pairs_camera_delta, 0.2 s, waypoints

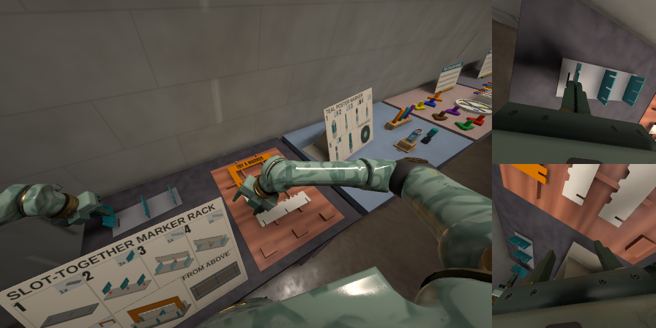R -1 141 561, -41 56 72, 83 56 3, 74. L -503 179 585, 10 44 89, 82 -55 17, 2. Base. Camera 629, 0 -69 -72

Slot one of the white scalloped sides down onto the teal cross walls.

R: position x=+11 y=+11 z=+8 rotation rx=-2.7 ry=+8.7 rz=+0.6 | L: position x=-3 y=+12 z=+13 rotation rx=+0.4 ry=-0.8 rz=+0.3 grip=-2 | base forward=+0 left=+0 turn_left=+0.0
